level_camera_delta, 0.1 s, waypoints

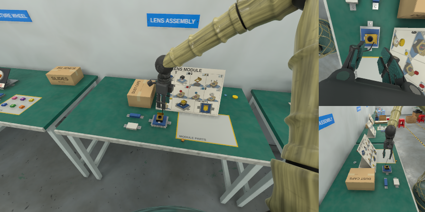R 22 504 615, -1 100 5, 41 -4 91, 46. Base. Camera 666, 0 65 76, 100 0 0

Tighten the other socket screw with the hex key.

R500500499502397494500
